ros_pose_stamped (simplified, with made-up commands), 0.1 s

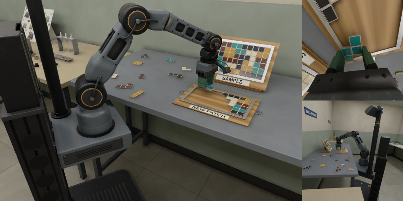R 559 -65 52, 0 0 -100, -94 -34 0, 48. Base. Camera -66 -810 500, 37 79 -50, 90 -43 -1
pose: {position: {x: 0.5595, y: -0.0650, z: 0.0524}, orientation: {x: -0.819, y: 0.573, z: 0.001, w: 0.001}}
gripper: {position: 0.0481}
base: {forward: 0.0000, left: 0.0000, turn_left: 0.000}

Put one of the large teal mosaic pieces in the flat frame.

pose: {position: {x: 0.5798, y: -0.1025, z: 0.0412}, orientation: {x: -0.856, y: 0.517, z: -0.003, w: 0.002}}
gripper: {position: 0.0381}
base: {forward: 0.0001, left: 0.0000, turn_left: 0.000}
